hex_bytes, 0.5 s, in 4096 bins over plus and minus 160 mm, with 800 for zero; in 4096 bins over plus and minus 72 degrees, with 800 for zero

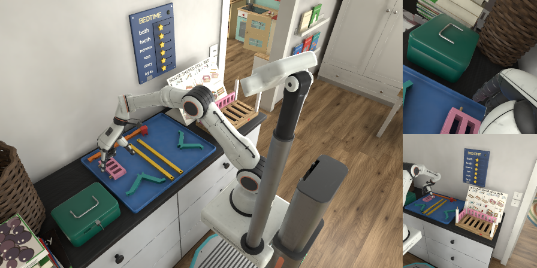R -390 1006 921, 9 99 -4, -75 4 -66, 99, tips 21 -15 175, 22 148 176, 9 62 105, -14 57 93, -30 55 85. Base. Camera 1086, 1 67 75, 100 -2 0

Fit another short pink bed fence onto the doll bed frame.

6E37D689C7D477E79F7F180390880E7F76D6811800800800800800800800800800800800800
